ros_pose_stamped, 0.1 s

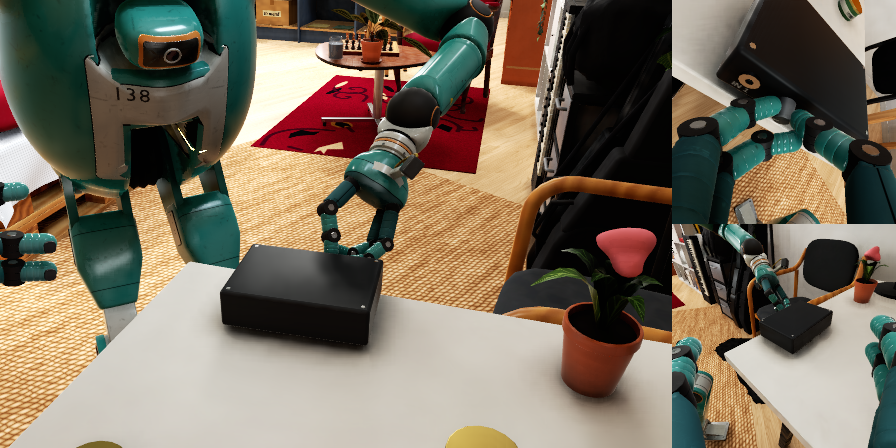R 469 -212 166, -4 99 -16, 100 5 2, 126, tips 0 -75 146, 12 74 147, -12 74 147. L 448 117 35, 44 -72 -54, -39 -69 61, 0, tips 0 13 146, 12 -10 146, -12 7 134. Camera 988 -209 400, -77 45 -46, 49 87 2
right_pose: {position: {x: 0.4693, y: -0.2122, z: 0.1658}, orientation: {x: -0.523, y: -0.556, z: -0.452, w: 0.462}}
right_gripper: {position: 0.1261}
right_thumb: {thumb_x: 0.0000, thumb_y: -0.0749, thumb_z: 0.1456}
right_index: {index_x: 0.0115, index_y: 0.0736, index_z: 0.1467}
right_middle: {middle_x: -0.0115, middle_y: 0.0736, middle_z: 0.1467}
left_pose: {position: {x: 0.4478, y: 0.1172, z: 0.0353}, orientation: {x: 0.873, y: -0.097, z: 0.291, w: 0.379}}
left_gripper: {position: 0.0000}
left_thumb: {thumb_x: 0.0000, thumb_y: 0.0129, thumb_z: 0.1459}
left_index: {index_x: 0.0115, index_y: -0.0104, index_z: 0.1457}
left_middle: {middle_x: -0.0115, middle_y: 0.0065, middle_z: 0.1338}

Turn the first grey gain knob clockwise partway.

right_pose: {position: {x: 0.4695, y: -0.2124, z: 0.1662}, orientation: {x: -0.523, y: -0.556, z: -0.452, w: 0.462}}
left_pose: {position: {x: 0.4479, y: 0.1175, z: 0.0339}, orientation: {x: 0.878, y: -0.135, z: 0.330, w: 0.319}}
left_thumb: {thumb_x: 0.0000, thumb_y: 0.0009, thumb_z: 0.1408}
left_index: {index_x: 0.0115, index_y: -0.0005, index_z: 0.1418}
left_middle: {middle_x: -0.0115, middle_y: 0.0080, middle_z: 0.1330}
